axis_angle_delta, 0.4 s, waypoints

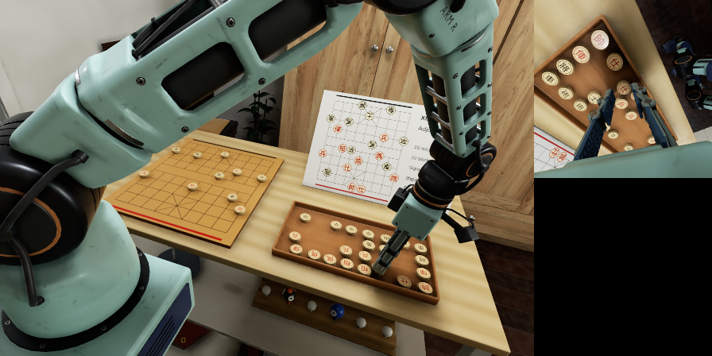R 390 -390 822, 5 14 -99, -95 32 0, 35. Base. Camera -115 -260 1306, 80 23 -55, 32 -95 6

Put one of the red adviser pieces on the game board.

position: 0.1 0.3 0.0; rotation: -0.44 0.10 0.89 19.6
base: 0.0 0.0 0.0
